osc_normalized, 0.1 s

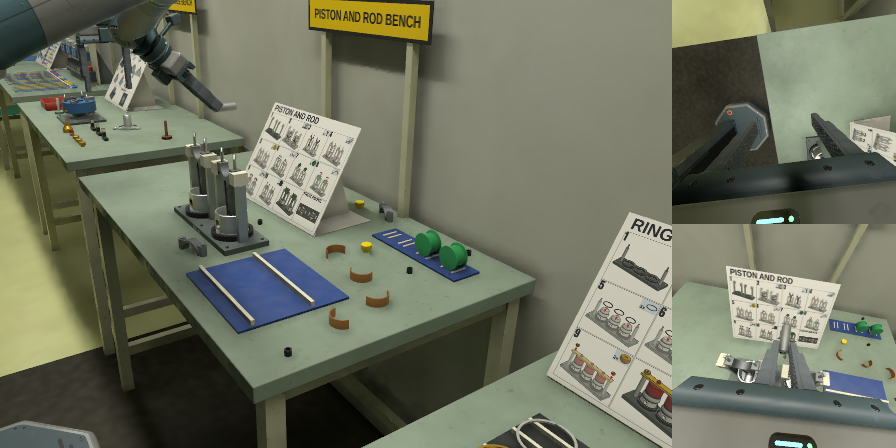R 652 -19 330, 71 4 -71, 6 -100 0, 19. L 500 380 329, 0 0 -100, 100 3 0, 100. Base. Camera 119 -1372 604, 51 77 -38, 84 -55 1

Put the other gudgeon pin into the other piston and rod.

[-0.022, 0.006, -0.013, 0.000, 0.000, 0.000, 1.00, 0.000, 0.000, 0.000, 0.000, 0.000, 0.000, -0.56, 0.000, 0.000, 0.000]
